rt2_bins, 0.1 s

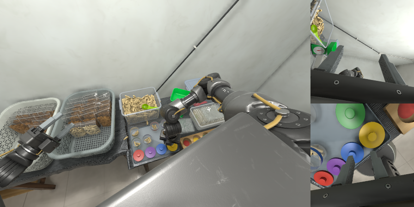R 299 -241 102, 0 0 -100, -70 -71 0, 34. L 512 166 411, 50 -86 0, 0 0 100, 75. Base. Head -30 52. Camera 115 -38 839, 53 -31 -79, -50 -87 0

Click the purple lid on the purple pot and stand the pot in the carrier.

0 132 147 127 128 128 128 177 128 128 128 128 128 128 82 128 128 128 128 128
